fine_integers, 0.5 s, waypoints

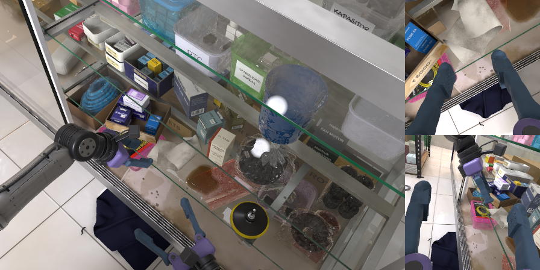R 406 99 167, 21 98 -3, 98 -21 0, 100. L 523 290 81, 63 -20 -75, -30 -95 0, 50. Camera 195 -103 906, 48 31 -82, 63 -77 8
40612,9878,16697,-13908,-11261,-13464,10000,52256,28981,8088,28056,-4319,10587,4971

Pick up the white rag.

40626,9863,16721,-13909,-11272,-13455,10000,58788,27198,6033,28470,-3771,10393,4971
